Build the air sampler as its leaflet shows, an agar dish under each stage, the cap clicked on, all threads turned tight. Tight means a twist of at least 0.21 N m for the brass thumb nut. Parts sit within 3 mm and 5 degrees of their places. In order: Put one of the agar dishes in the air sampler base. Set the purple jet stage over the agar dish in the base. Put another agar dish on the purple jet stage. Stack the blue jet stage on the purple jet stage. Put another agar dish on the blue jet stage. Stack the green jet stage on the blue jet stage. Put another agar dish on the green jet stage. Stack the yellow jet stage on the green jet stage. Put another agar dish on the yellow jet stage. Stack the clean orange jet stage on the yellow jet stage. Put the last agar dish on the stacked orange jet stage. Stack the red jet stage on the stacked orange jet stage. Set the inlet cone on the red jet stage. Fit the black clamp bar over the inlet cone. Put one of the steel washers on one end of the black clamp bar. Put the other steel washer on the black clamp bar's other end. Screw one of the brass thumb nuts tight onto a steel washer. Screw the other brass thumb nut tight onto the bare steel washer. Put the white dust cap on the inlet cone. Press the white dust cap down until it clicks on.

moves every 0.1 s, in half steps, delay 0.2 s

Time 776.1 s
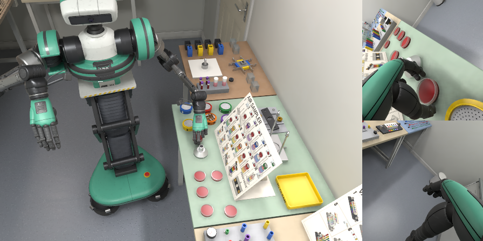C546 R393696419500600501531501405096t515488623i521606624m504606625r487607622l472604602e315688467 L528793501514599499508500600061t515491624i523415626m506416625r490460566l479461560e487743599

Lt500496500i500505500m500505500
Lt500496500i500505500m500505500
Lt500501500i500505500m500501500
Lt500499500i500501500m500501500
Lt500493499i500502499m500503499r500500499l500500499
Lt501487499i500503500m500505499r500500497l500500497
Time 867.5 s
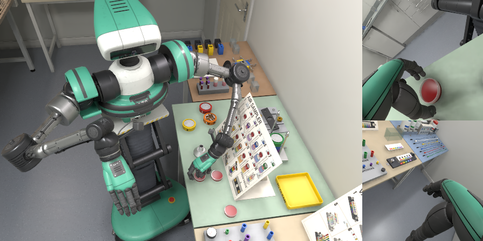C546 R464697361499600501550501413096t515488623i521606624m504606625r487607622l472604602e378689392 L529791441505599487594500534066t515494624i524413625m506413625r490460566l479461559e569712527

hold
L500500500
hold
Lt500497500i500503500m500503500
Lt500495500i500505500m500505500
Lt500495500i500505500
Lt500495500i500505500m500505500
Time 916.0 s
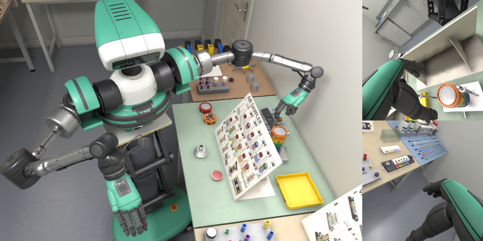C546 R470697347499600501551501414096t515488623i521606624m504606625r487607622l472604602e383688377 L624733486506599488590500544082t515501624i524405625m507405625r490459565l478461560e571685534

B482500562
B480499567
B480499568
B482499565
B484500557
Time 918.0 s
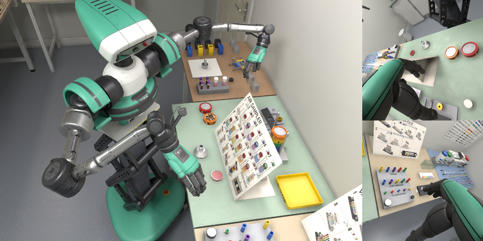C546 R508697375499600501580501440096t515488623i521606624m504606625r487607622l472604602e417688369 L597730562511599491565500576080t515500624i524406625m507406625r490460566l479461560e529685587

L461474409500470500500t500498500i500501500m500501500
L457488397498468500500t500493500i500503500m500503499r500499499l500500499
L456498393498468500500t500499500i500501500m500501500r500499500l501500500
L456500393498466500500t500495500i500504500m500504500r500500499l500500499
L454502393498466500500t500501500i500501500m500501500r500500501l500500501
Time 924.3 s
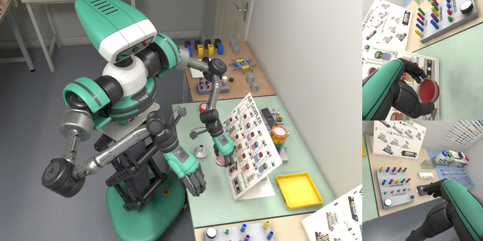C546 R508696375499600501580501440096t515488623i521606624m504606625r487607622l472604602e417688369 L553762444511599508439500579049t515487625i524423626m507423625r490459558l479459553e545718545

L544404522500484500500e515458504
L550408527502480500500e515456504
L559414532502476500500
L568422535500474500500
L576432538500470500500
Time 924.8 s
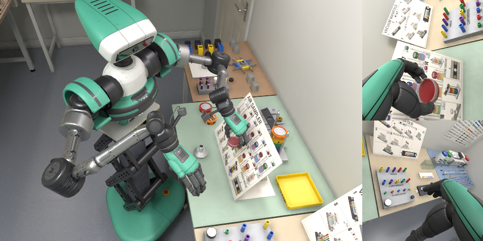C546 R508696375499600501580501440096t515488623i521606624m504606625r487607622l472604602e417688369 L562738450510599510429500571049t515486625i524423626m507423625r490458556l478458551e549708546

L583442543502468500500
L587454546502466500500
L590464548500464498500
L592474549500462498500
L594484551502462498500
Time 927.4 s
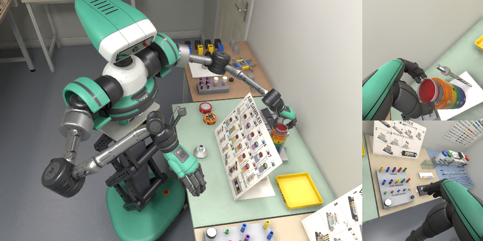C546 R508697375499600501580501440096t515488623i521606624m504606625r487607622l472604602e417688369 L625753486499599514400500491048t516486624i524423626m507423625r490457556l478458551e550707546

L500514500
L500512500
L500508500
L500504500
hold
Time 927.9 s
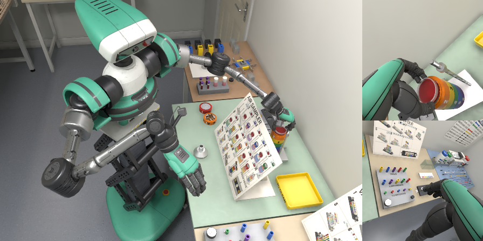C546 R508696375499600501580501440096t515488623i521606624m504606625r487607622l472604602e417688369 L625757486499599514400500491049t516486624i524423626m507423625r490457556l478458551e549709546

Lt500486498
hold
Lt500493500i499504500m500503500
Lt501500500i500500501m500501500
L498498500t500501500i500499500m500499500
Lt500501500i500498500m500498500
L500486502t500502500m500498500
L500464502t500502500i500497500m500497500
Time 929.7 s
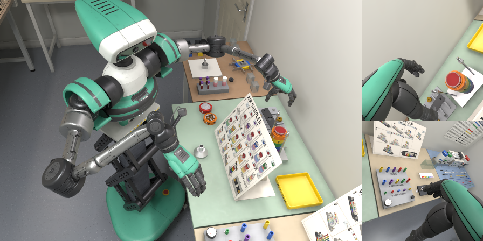C546 R508697375499600501580501440096t515488623i521606624m504606625r487607622l472604602e417688369 L614721495503599514402500520085t515503624i524403625m507404625r490459564l478460558e546696564

L411496573499568504500l500501501
L410504574499566504500l500501501e377416588
L411510573498566502500e382436563
L416514575498566502500e388460548
L418520574496564503500e396482537
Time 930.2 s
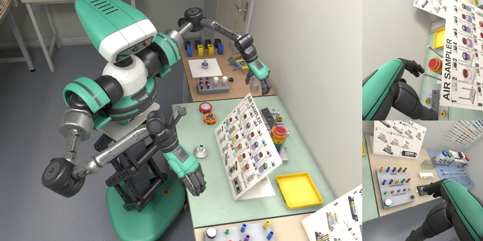C546 R508696376499600501580501440096t515488623i521606624m504606625r487607622l472604602e417688369 L589717516511599510435499576085t515503624i524403625m507404625r490459566l478461560e520677593

L420526574496564503500
L421534572498564502500
L421542568498562502500
L425550565498560502500
L428560563500558502500
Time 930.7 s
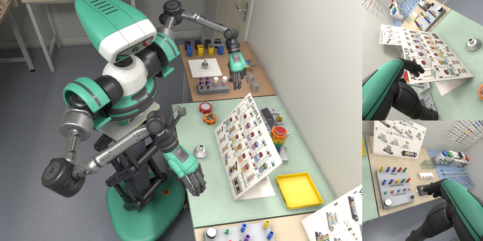C546 R508696376499600501580501440096t515488623i521606624m504606625r487607622l472604602e417688369 L567724535515599502490500599085t515503624i524403625m507404625r490459566l478461560e493673603

L434570558500552502500
L441580553500546502500
L450588546500540502500
L457596540500534502500
L464600531502528502500
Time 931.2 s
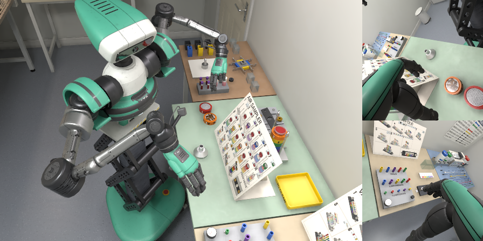C546 R508696375499600501580501440096t515488623i521606624m504606625r487607622l472604602e417688369 L551740548514599495534500594085t515503624i524403625m507404625r490459566l478461560e481677604

L473604524502522502500
L480602517500516500500
L488594512500510500500
L493578505e532524497
L496560503
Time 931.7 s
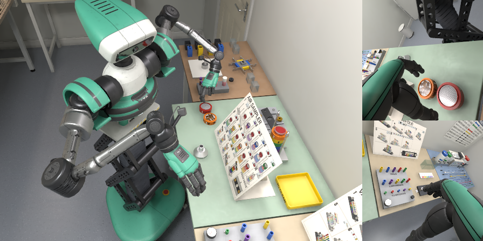C546 R508696376499600501580501440096t515488623i521606624m504606625r487607622l472604602e417688369 L542770556511599492556501583085t515503624i524403625m507404625r490459566l478461560e486680604

L498536502
L500514500
hold
hold
hold
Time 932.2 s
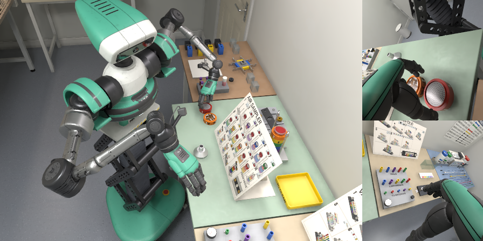C546 R508696376499600501580501440096t515488623i521606624m504606625r487607622l472604602e417689369 L541782557511599492557500582085t515503624i524403625m507404625r490459566l478461560e492684604

L501516504
L503534508
L503544506
L503542504
L500532502
L500520500
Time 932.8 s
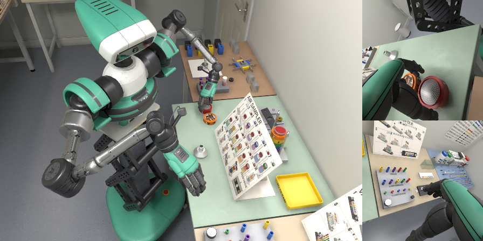C546 R508696375499600501580501440096t515488623i521606624m504606625r487607622l472604602e417689369 L541787558511599492557500582085t515503624i524403625m507404625r490459566l478461560e496686603

hold
hold
hold
L498500500t500495500i500505500m500505500
hold
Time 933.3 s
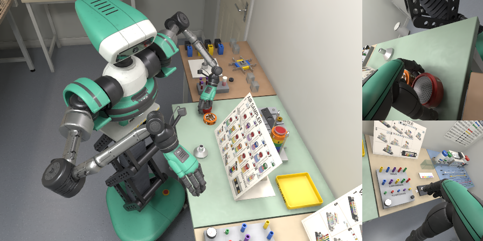C546 R508696375499600501580501440096t515488623i521606624m504606625r487607622l472604602e417689369 L542793558511599492557500582085t515503624i524403625m507404625r490459566l478461560e499687603

Li500505500m500505500
Lt499496500i500505500m500505500
Lt499496500i500506500m500505500
Lt500496500i500505500m500505500
Lt500499500i500501500m500501500
Lt500494500i500502500m500502499r500500499l500500499
Lt500489500i499505500m500504499r500500497l501500497
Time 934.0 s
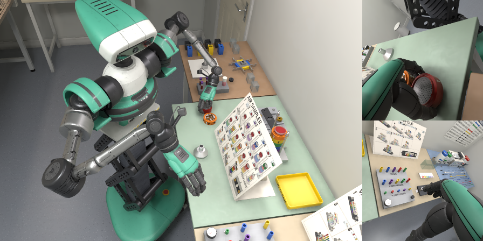C546 R508696375499600501580501440096t515488623i521606624m504606625r487607622l472604602e417689369 L541793558511599492557500582070t515497624i524412625m507412625r490459566l478461560e499687603

Lt501486500i499506500m500506499
L500486500r500500497l501499497
L502464500t501486500i499508500m500508499r500500497l501499497
L502440498r500500497
L503418495500498500500r500500497l500500498
L507402491500494500500
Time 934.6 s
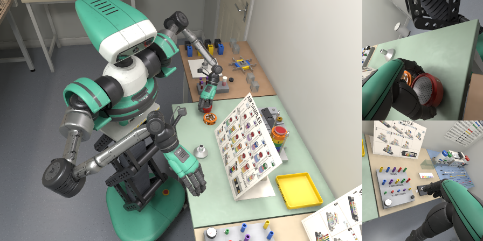C546 R508696376499600501580501440096t515488623i521606624m504606625r487607622l472604602e417689369 L542790558511599492557500582068t515495624i524412625m506412625r490459562l479460556e497686603

L512394488500490500500t500486500m500507500r500499497l500500498
L518392485500486500500
L523392480500482502500e466488503
L529394474500478502500i500508500r500499498l500499499
L534398469500474500500
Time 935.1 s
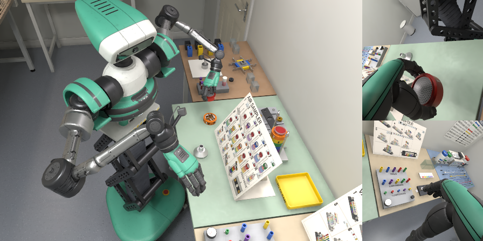C546 R508696376499600501580501440096t515488623i521606624m504606625r487607622l472604602e417689369 L544764556512599493551500586068t515496624i524413625m506413625r490459558l479460553e485679604

L539406464500468500500
L547412459500464500500r499499499l500499499
L548422455500462500500
L548434455500462500500
L548444457500462500500
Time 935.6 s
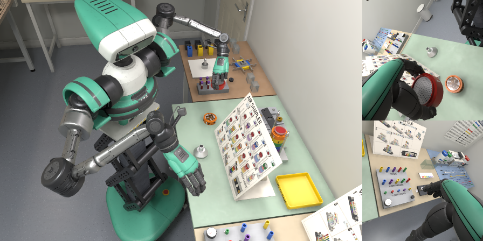C546 R508696376499600501580501440096t515488623i521606624m504606625r487607622l472604602e416688369 L553739548513599496530499595068t515496624i524413625m506413625r490458556l478459551e483676604

L548450457498462500500
L548456457500462498500
L548462457500460498500
L548466457500460500500
L548470457500462500500
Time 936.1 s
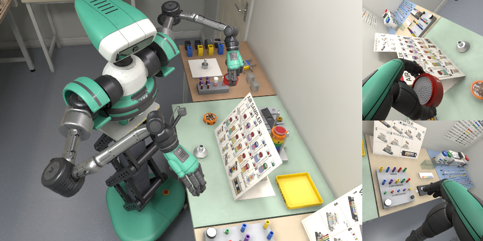C546 R508696376499600501580501440096t515488623i521606624m504606625r487607622l472604602e417688369 L567722535513599502491500600068t515496624i524413625m506413625r490457556l478458551e492673603

L548476457500462498500
L548478457500460498500
L548480457500460498500
L548482457500462500500
L550486456500462500500
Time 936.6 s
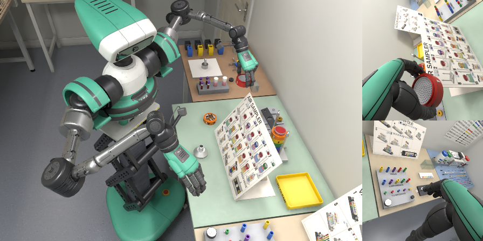C546 R508696376499600500580501440096t515488623i521606624m504606625r487607622l472604602e417688369 L580714524512599506456500590068t515496624i524413625m507413625r490457556l478458551e504670599

L550488456502462498500
L548490457502460498500
L548490457502460498500
L548492457502462498500
L550492456502462500500
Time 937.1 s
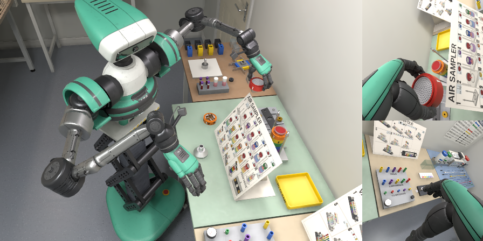C546 R508696376499600500580501440096t515488623i521606624m504606625r487607622l472604602e417688369 L593711513509599510430500571068t515496624i524413625m507413625r490457556l478458551e523677591

L550494456502462500500
L550496456502462498500
L548498457502462498500
L548502457502460498500
L548508455502460498500
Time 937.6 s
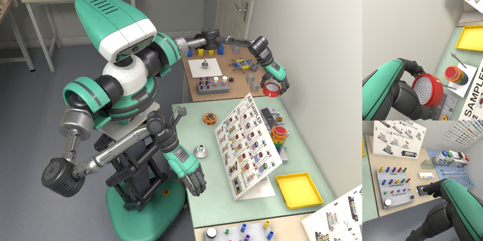C546 R508696376499600500580501440096t515488623i521606624m504606625r487607622l472604602e417688369 L607709501505599512408500538068t515496624i524413625m507413625r490457556l478458551e542693572

L548518455502462498500
L545540459502464500500t502485500i498507500
L541568464502468500500
L531590473502476498500e505522461
L514604488502488498500
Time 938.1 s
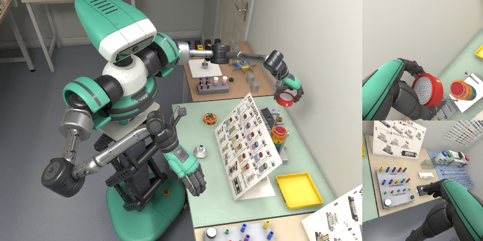C546 R508696375499600500580501440096t515488623i521606624m504606625r487607622l472604602e417688369 L620714489500599513400499503068t515496624i524413625m506413625r490457556l478458551e551698549

L504606499502496500500
L500598502t499486500
L498582502
L498562500
L498538498
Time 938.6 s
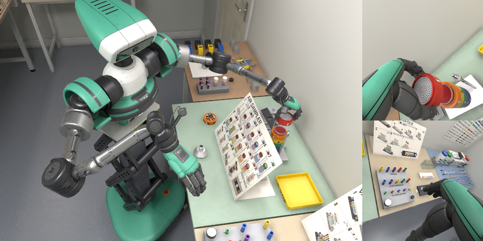C546 R508696376499600501580501440096t515488623i521606624m504606625r487607622l472604602e417688369 L625740485498599514400499491068t516496625i523413625m506413625r490457556l478458551e550707544

hold
L500500500
hold
hold
hold
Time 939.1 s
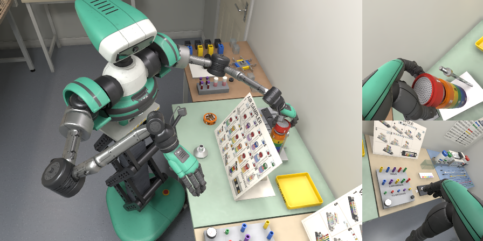C546 R508696375499600501580501440096t515488623i521606624m504606625r487607622l472604602e417688369 L625749485498599514400500491068t515496624i523413625m506413625r490457556l478458551e549710545

L500512500
L500526498
L500532498
L500530500
L500522500
L498514500
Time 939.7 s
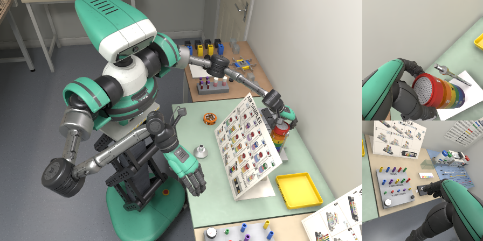C546 R508696375499600501580501440096t515488623i521606624m504606625r487607622l472604602e417688369 L625753485498599514400500491068t515496624i523413625m506413625r490457556l478458551e548711544

L498506500
hold
hold
Lt500493500i500504500m500504499
L500498500t500499500i500500501m500501500
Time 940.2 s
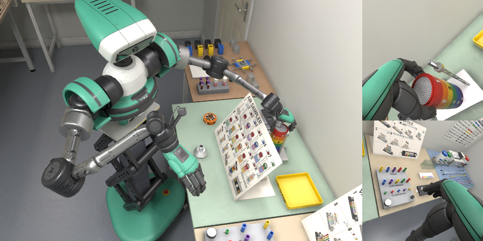C546 R508696375499600501580501440096t515488623i521606624m504606625r487607622l472604602e417688369 L625758485499599514400500491069t515496624i523413625m506413625r490457556l478458551e548713544

Lt500501500i500499500m500499500
L500492500t500501500i500498500m500498500
L500474500t500502500i500498499m500498500e505486503
L500454500t500502500i500497500m500497500
L496432501t500505500i500494500m500494500r500500503l500501503
L492414499t500503500r500501504
L486402498498498500500r500502507l501502506
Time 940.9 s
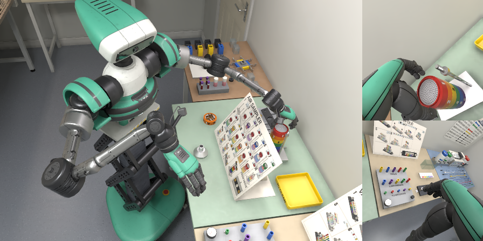C546 R508697375499600501580501440096t515488623i521606624m504606625r487607622l472604602e417688369 L625751485499599514400500491076t515499624i524409625m506409625r490457556l478458551e549710544

L473400498498496500500
L457404496500496500500r500499503l500500503
L443412496498494500500r500500502l500500502e505472509
L424432493496492501500r500500502
L408452493496492501500r500501502
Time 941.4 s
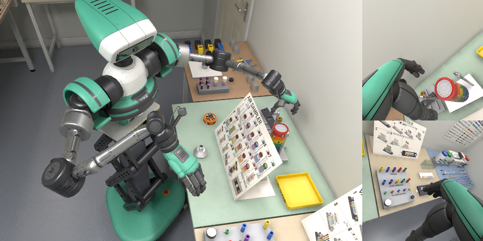C546 R508697375499600501580501440096t515488623i521606624m504606625r487607622l472604602e417688369 L617725484499599513401500489082t515502624i524405625m506405625r490459563l478460557e551704545

L400476492498490500500l501500501
L395492489496490501500e499484518
L393504487496490501500e502448530
L392510491496490503500e502428530
L392518493496488503500e501432520
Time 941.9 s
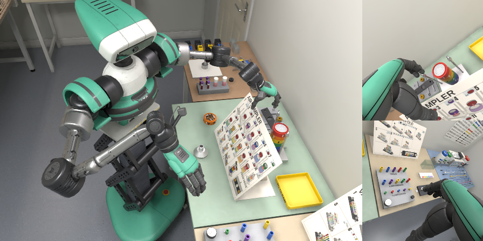C546 R508696375499600501580501440096t515488623i521606624m504606625r487607622l472604602e417688369 L592716481500600508402501481082t515502624i524405625m506405625r490459566l479461559e551700549

L394522493496488503500e501438508
L396530493496490503500e503454492
L398538492496490503500e506462483
L404548492496490503500e506474473
L410556491496490501500e508484460
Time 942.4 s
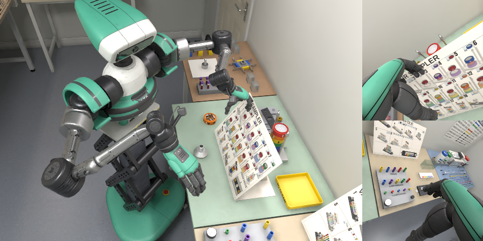C546 R508697376499600501580501440096t515488623i521606624m504606625r487607622l472604602e417688369 L563722478500600504404501471082t515502624i524405625m506405625r490459566l479461559e551684553

L414566492496492501500e510486454
L422578495498494502500e509486448
Re500496500 L437584495498494502500e506482443
L447590495498494500500e505488435
Re504508499 L460598500498496500500e502514443
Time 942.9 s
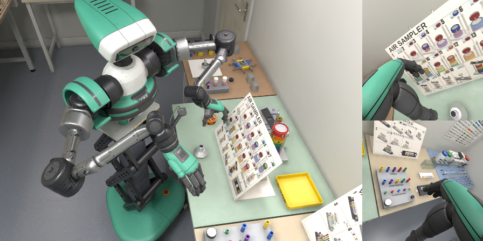C546 R508696376499600501580501440096t515488623i521606624m504606625r487607622l472604602e417688369 L541739476500600501407500464082t515502624i524405625m506405625r490459566l479461559e553679543

L469594498498496500500e503536451
L478594499e502548459
L488582500e501552478
L494564501
L496546501
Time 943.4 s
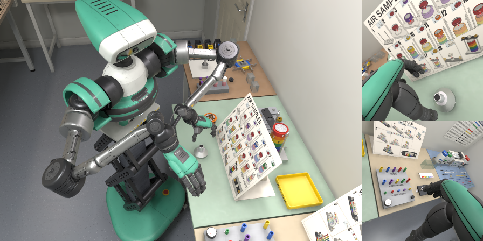C546 R508696375499600501580501440096t515488623i521606624m504606625r487607622l472604602e417689369 L532765475500600500408500461082t515502624i524405625m506405625r490459566l479461559e554684528

L498524500
hold
hold
hold
hold
L500502502t500497500i500503500m500503500
